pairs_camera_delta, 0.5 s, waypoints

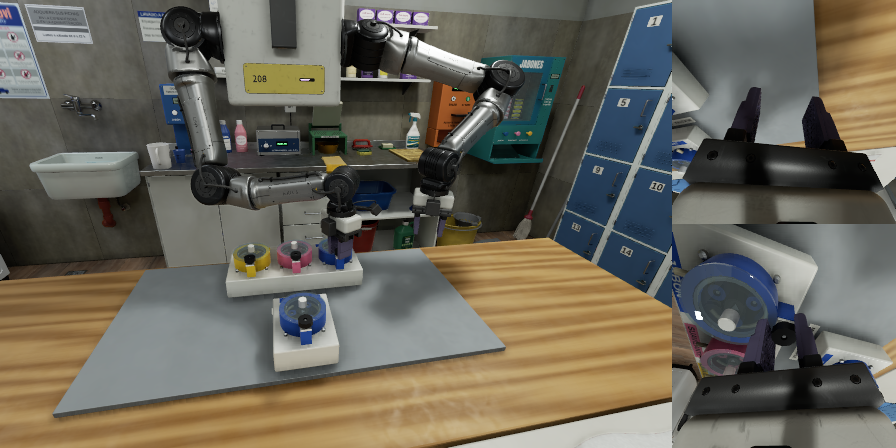R 10 65 785, -3 91 42, 63 34 -69, 25. L 244 13 827, -2 91 42, 97 12 -21, 50. Base. Camera 504, 2 -91 -42

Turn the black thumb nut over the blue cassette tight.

R: position x=+0 y=+0 z=+0 rotation rx=-0.4 ry=+1.0 rz=-0.1 grip=+15 | L: position x=+0 y=+0 z=+0 | base forward=+0 left=+0 turn_left=+0.0
